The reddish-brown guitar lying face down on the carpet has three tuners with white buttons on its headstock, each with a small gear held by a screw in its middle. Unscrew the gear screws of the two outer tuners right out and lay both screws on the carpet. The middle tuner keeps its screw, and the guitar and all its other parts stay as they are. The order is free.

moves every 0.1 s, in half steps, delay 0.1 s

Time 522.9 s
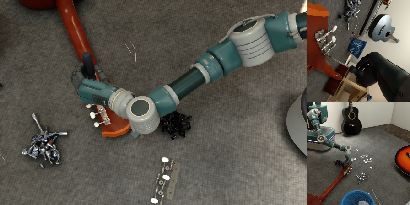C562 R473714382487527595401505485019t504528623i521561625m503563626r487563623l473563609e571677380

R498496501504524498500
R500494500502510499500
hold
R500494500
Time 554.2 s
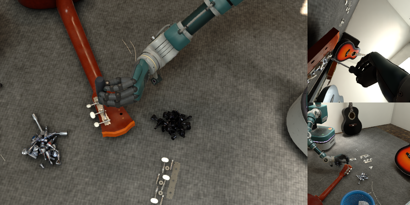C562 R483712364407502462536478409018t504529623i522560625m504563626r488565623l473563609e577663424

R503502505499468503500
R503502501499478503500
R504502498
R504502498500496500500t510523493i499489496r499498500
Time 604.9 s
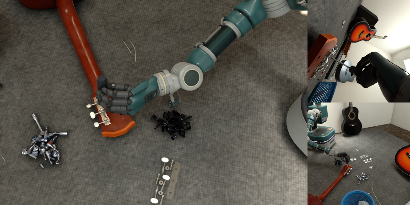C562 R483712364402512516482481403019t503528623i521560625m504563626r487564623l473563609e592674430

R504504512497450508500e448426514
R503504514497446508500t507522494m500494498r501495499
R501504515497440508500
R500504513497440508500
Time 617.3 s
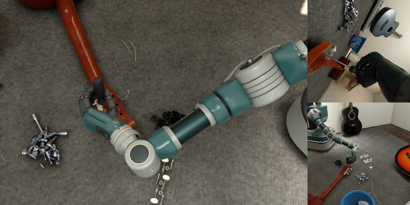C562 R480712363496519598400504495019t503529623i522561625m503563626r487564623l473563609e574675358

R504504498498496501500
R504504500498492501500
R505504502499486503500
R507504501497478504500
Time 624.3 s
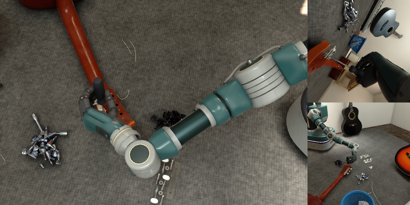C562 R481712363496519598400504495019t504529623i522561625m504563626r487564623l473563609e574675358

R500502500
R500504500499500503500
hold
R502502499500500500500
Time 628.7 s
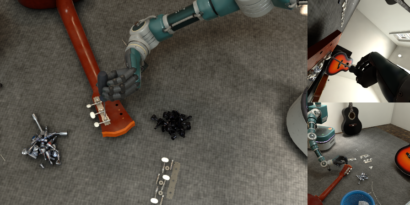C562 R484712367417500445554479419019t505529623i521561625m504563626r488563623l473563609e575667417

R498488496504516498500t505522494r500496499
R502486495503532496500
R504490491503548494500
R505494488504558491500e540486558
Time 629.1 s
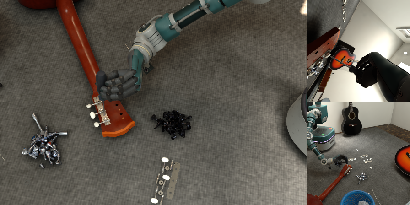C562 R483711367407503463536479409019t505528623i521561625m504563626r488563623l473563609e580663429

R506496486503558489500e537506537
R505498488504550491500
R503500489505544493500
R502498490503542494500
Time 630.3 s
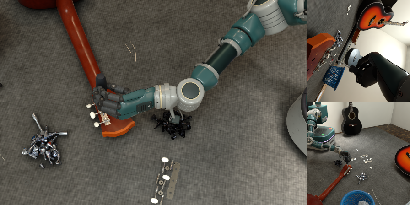C562 R482710364426519564433490426019t505528623i521561625m504563626r488563623l473563609e590687410

R488498486508582485500
R489496488507574487500
R487494493506566490500
R488494495505558493500
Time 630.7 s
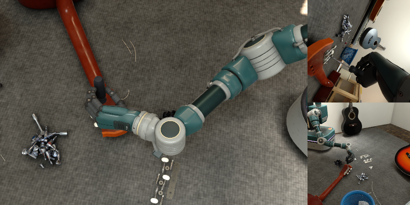C562 R481711364472521594404501471019t504529623i521561625m504563626r488564623l473563609e581687377

R491496496504546495500
R495498498504532495500
R498498501504516498500
hold
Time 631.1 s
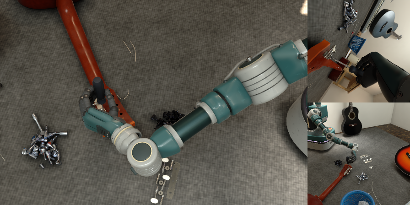C562 R480711363496519598400505495019t504529623i521561625m504563626r488564623l473563609e574675358

hold
R501498502498500501500
R501498502
hold
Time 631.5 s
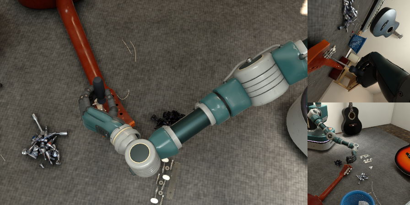C562 R481711363496520598400505495019t504529623i521561625m504563626r488564623l473563609e574675359

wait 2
R501498497
R501500497
R501502497
R502502499
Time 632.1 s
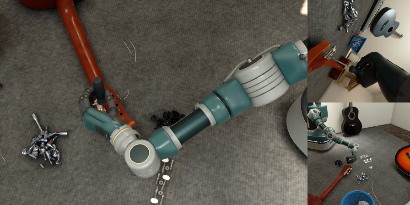C562 R481712363496519598400505495019t504529623i521561625m504563626r488564623l473563609e574675358

R502502499
R502504499501500502500
R502504499
hold
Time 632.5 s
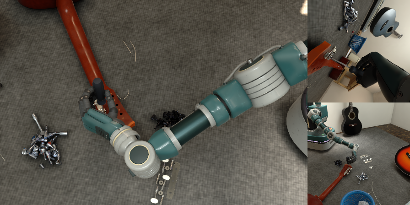C562 R480712363496519598400504495019t503529623i521561625m503563626r488564623l473563609e574674357

R503504501
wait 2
R503504501498496501500
R504504500498492501500
R507504501498486501500
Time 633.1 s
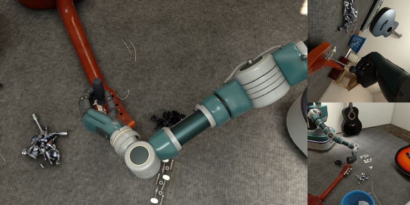C562 R480712363494519598400503494018t503529623i521561625m503563626r488564623l473563609e575677359

R509504500499478503500
R511506503497468504500
R513506502497458506500
R514506506495448507500e542544623
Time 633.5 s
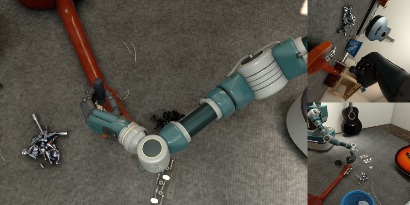C562 R481712363476520595403500476018t503529623i521561625m503563626r487564623l473563609e582687375

R517506507495442507500e541528637
R518508509496438509500t507521494m501492497
R515508508496436509500
R515508510496436509500
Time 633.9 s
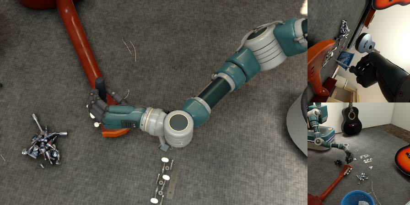C562 R482712363438520576421492439019t503529623i521561625m504563626r487564623l473563609e589690403

R513508511494438510500
R511506512494438510500
R511506512496438509500
R509506513497442508500
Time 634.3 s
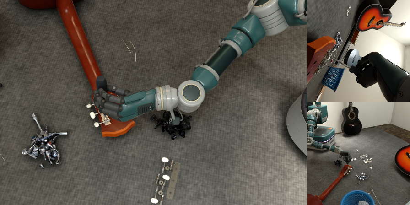C562 R483711364410515542456484412019t503529623i521561625m504563626r488564623l473563609e593682424

R507506512497450506500
R506506511498454505500e477442537
R504506512498454505500e453424527
R502506512497450508500e447426512
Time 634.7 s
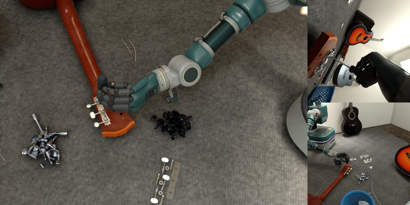C562 R484712365401510508490481402019t504528623i521561625m504563626r488564623l473563609e589670432

R503506514496446509500
R503506514497440508500
R500506513499440507500
R499506512498446505500
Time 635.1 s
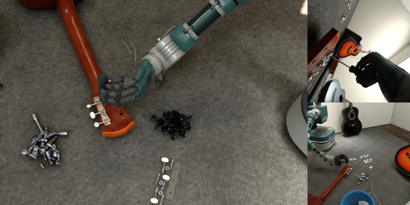C562 R484712366405503470529478407019t504528623i521561625m504563626r488563623l473563609e580663428

R499506507497460504500
R502504504499472503500
R503504501501482502500
hold
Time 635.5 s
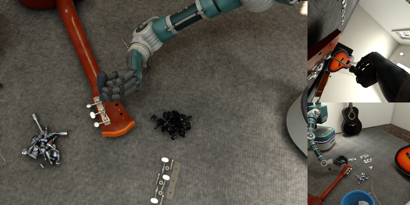C562 R484712367416499446553478418019t504528623i521561625m504563626r488563623l473563609e575667417

hold
hold
R503496501503500501500
R501490502504502500500
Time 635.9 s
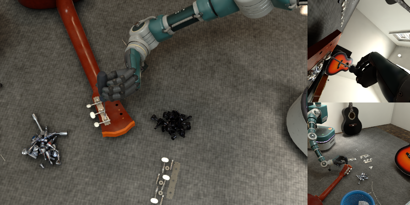C562 R484712367417499445554478419019t504528623i521561625m504563626r488563623l473563609e575667416

R502486499504514498500
R502486495503532496500
R504490491503550494500
R504494486504562491500
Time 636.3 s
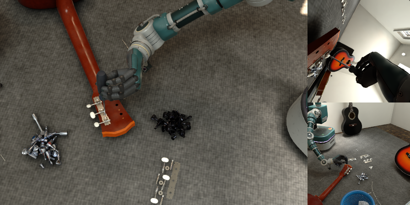C562 R483711367409502458541479411019t505528623i521561625m504563626r488563623l473563609e580662429

R506496486506560490500e538506539
R505498488504550491500
R503498489503542492500
R502500490503538492500e549574486
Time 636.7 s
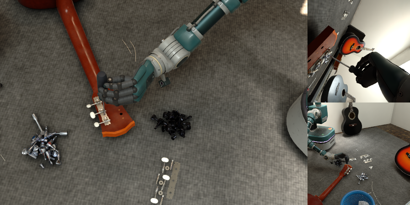C562 R484710366401509497502481402019t505528623i521561625m504563626r488563623l473563609e588667434

R500498491503538494500e552584470
R501498493504540495500e539572462
R500496491504540495500
R497496490505540493500
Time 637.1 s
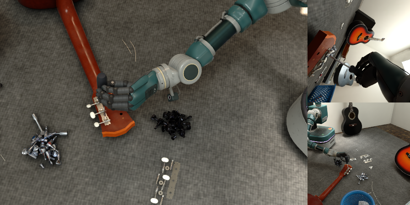C562 R484710365404514524474483405019t505528623i521561625m504563626r488563623l473563609e596681427

R495498491505544493500
R493498488506558490500
R491498487507574487500
R487496484508582485500
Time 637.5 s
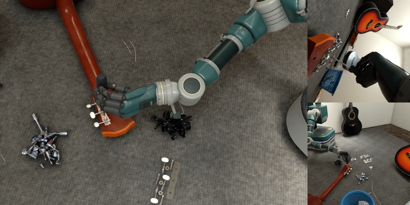C562 R483710364420518558440488421019t505528623i521561625m504563626r488563623l473563609e592689410

R486498487508582485500
R487496489507574487500
R489494492506566490500
R488494495505560493500
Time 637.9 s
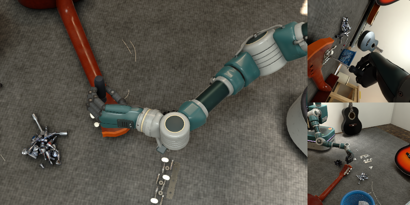C562 R481711364465521591407500464019t505528623i521561625m504563626r488563623l473563609e582688377

R489496497506548494500
R495498498504534495500
R498498501502518499500
hold
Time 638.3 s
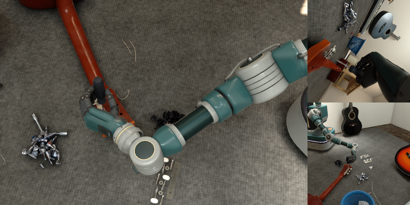C562 R481711363496519598400505495019t505528623i521561625m504563626r488563623l473563609e574676358

hold
hold
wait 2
R502498499
R502500499
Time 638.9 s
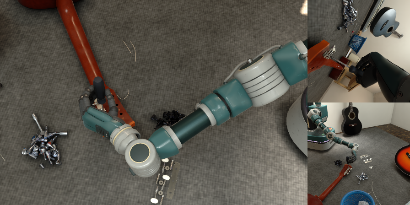C562 R481711363496520598400504495019t505528623i521561625m504563626r488563623l473563609e574676358

R502502499
R502502499
R502502499
R502502499
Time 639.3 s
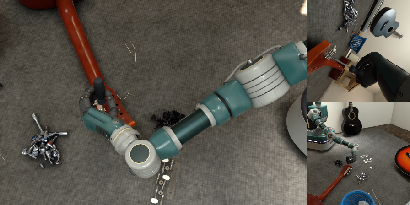C562 R481712363496519598400504495019t504528623i521561625m504563626r488563623l473563609e574675358

R502504499501500502500
hold
hold
R503504501498496501500
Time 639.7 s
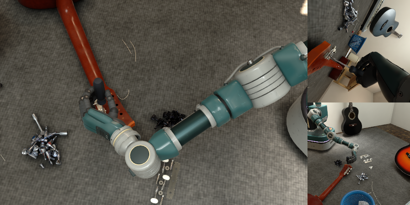C562 R481712363496519598400503495019t504528623i521561625m504563626r488564623l473563609e574675357

R504504500498492501500
R507504501498486501500
R507504501498478501500e524546562
R510506502497468504500
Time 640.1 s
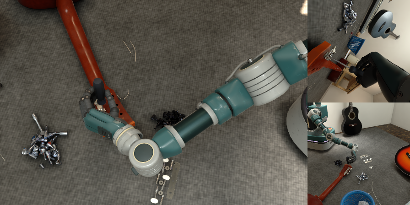C562 R481712363489520597401502488019t503528623i521561625m504563626r488564623l473563609e578682365

R513506502497458506500
R516506505496448509500
R515506508496442509500
R516506509496438509500
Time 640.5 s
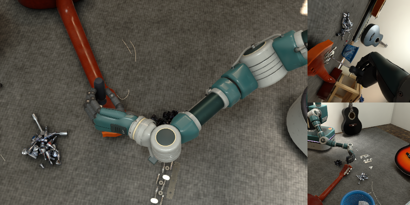C562 R482712363457520588410496457019t503528623i521561625m504563626r488564623l473563609e586691389

R516506509496438509500e532488637
R515506510496438509500e525470629
R513506511494436510500
R511506512494436510500
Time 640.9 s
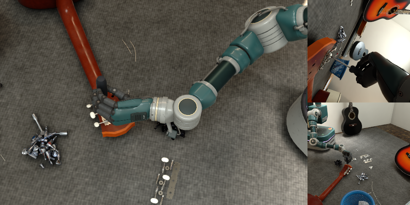C562 R483711364423518561437488423019t504528623i521561625m504563626r488564623l473563609e592686415

R509506513496438509500
R508506511497444508500
R506506511497452506500
R505506509498456505500
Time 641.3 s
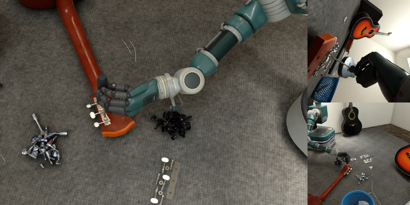C562 R484711365404513524474482405019t504528623i521561625m504563626r488563623l473563609e594678429

R504506512498454505500
R502504512497450506500
R501504515497446508500
R501504515496440509500
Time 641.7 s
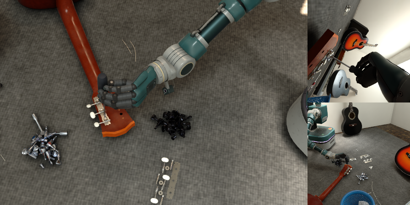C562 R484712365401508491507479402019t504528623i521561625m504563626r488563623l473563609e585665432

R500504513497440508500
R500504509499446507500
R499504507498458505500
R500504504499470503500
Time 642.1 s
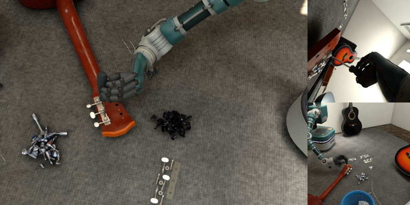C562 R484712367411501454545479413019t504528623i521561625m504563626r488563623l473563609e577666422

R503502501501482502500
hold
hold
hold
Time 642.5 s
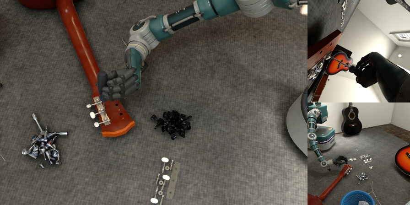C562 R484712367417499445554479419019t504528623i521561625m504563626r488563623l473563609e575667417

R502496499
R500490500502502499500
R500486500504514498500
R503486496503530496500
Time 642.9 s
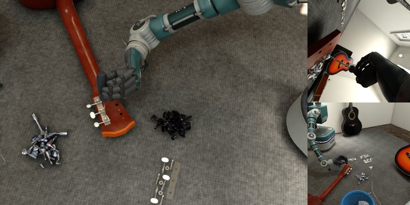C562 R483711367414501448551479416019t505528623i521561625m504563626r488563623l473563609e576665421

R504490491503548494500e536472572
R504494486504560491500e538484559
R506496486506560490500
R507498487504550491500
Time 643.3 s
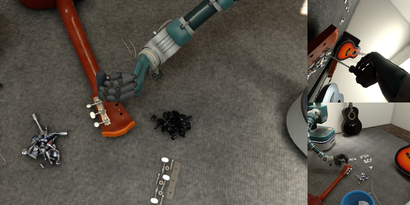C562 R483710366402507484514480403019t505528623i521561625m504563626r488563623l473563609e584662433

R503498489503542494500
R501498488503538494500
R502498490503538494500
R501498493503538494500
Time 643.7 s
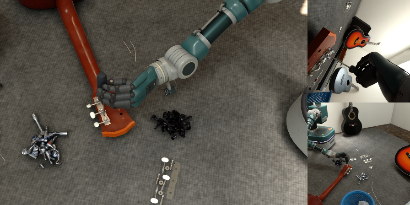C562 R483710365402512513485482403019t505528623i521561625m504563626r488563623l473563609e593675431

R501498493503538494500e523558458
R498496492504538495500
R497498490506538494500
R494498489504550491500
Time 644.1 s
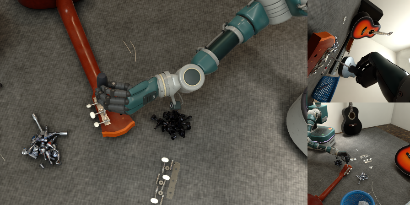C562 R483710365409516539459485410019t505528623i521561625m504563626r488563623l473563609e595684423

R491498487505568488500
R490498485509580486500
R487498484508584485500
R488496486507578487500e445494337
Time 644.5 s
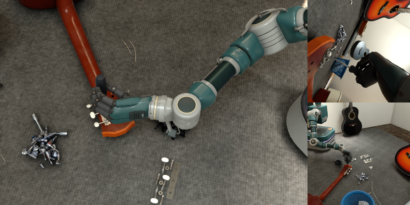C562 R482711364444521580418494443019t505528623i521561625m504563626r488563623l473563609e589691396

R488494490506568490500e443468354
R486492496507562492500e445448362
R488496495505552493500
R493498495503540494500
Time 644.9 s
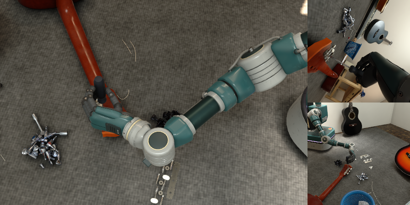C562 R481711363486520597401503485019t505528623i521561625m504563626r488563623l473563609e577682367

R497498499503524496500
hold
Rt504522494i499490497r499496499
hold
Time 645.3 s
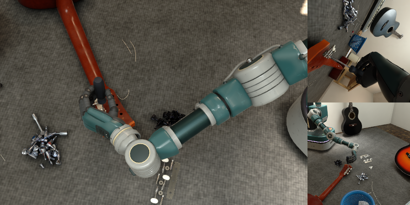C562 R481711363496519598400505495019t505528623i521561625m504563626r488563623l473563609e574675358

hold
R501500502
R502504499
R502504499
R501502497
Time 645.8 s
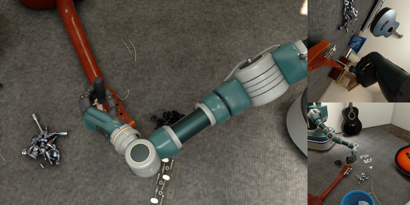C562 R481712363496519598400505495019t504528623i521561625m504563626r486563623l473563609e574675358

R502502499499500503500
R502504499
hold
hold
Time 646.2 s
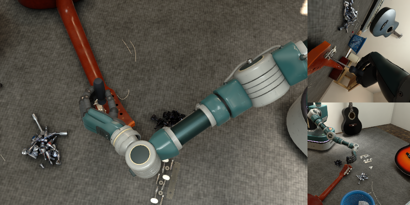C562 R481712363496519598400504495019t503528623i521561625m504563626r486563623l473563609e574675357

R503504501500496500500
R504504500498492501500
R507504501499486503500
R507504501497478504500
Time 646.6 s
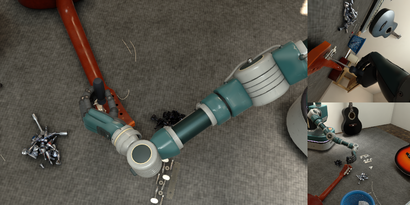C562 R481712363490519598401502490019t503528623i521561625m504563626r486564623l473563609e576679362

R510504502497468504500
R513506502496458505500
R514506506495448507500e543544620
R515506508496442509500e541528634
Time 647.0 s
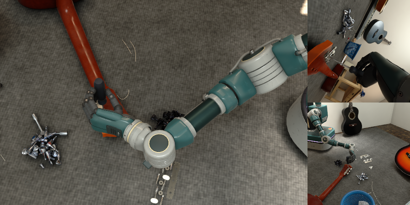C562 R481712363467521592406498467019t503528623i521561625m504563626r486564623l473563609e584690382

R515506508496438509500
R515506508496438509500
R515506510494438510500
R514508513494436510500
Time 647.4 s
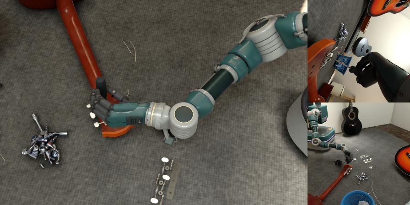C562 R483711363430519569429490431019t503528623i521561625m504563626r486564623l473563609e591689409

R512506514494436510500
R509506513496438509500
R508506511497444508500
R506506511497450508500
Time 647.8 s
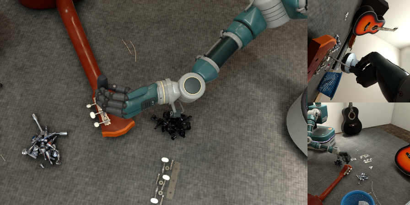C562 R484712364406514532466483408019t503528623i521561625m504563626r486563623l473563609e594680427

R505506509497454506500e475440538
R503506510498452505500e451420531
R502506512499450507500e447424515
R501504515497446508500
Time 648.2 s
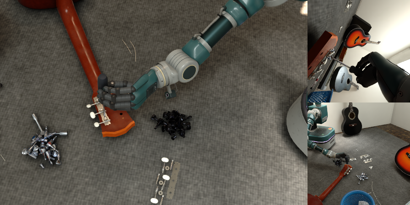C562 R484712365400509499499480402019t503528623i521561625m504563626r486563623l473563609e587667433

R501504515496440509500
R500506513497440508500
R501504511498448505500
R499504507500460504500
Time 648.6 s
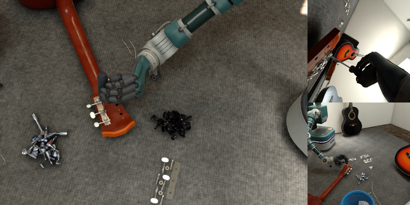C562 R484712367408502461538478410019t504528623i521561625m504563626r486563623l473563609e579664425

R500504504499470503500
R503504501501482502500
hold
R502502499
